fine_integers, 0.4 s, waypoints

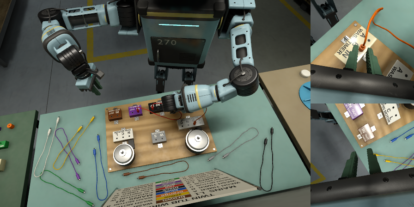R 379 -339 239, 0 15 -99, 100 1 0, 23. L 299 85 58, -50 46 -74, 69 73 -1, 19. Base. Camera 786 5 916, -47 -10 -88, -12 99 -5
37933,-33854,23855,-21286,-21562,-1626,2258,29861,8494,5831,-9038,-22503,-3340,1871,0,0,0

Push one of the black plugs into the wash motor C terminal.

37946,-33851,23814,-21281,-21555,-1616,2258,31753,6203,13288,-9017,-22445,-3341,2271,21,4,-1
